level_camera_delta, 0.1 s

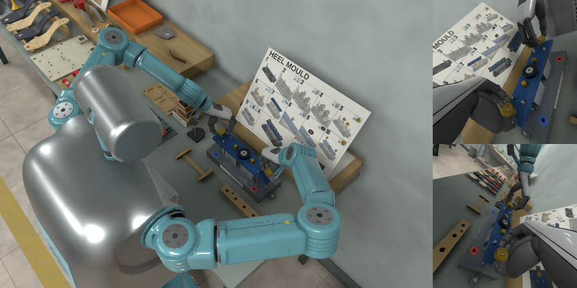R 168 1055 737, 0 100 -1, -45 1 89, 29, tips 15 25 124, 24 69 125, 7 69 126. L 11 1055 916, -1 100 0, -98 -1 -20, 30, tips 15 -24 125, 24 -69 126, 6 -69 125. Base. Camera 1176, 0 78 63, 100 1 0

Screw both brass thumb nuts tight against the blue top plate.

R500499501500454501499t501500500i500500500 L501499501501454499499t500500500i500499500m500500500
